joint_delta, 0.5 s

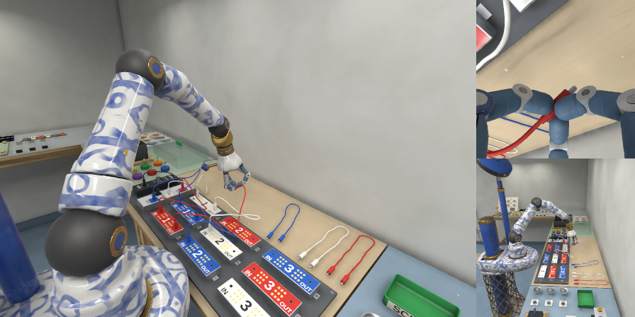R joints -44 37 -23 95 2 43 2, 551 193 106, 21 -14 -97, 90 41 14, 7, tips 0 -11 132, 7 4 127, -11 10 132. Torso joints 571. Base. Camera 42 -385 538, 62 69 -37, 75 -66 1

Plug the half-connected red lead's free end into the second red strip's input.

R296567396598259610586493t500504498i499499500m505496497 B500500500
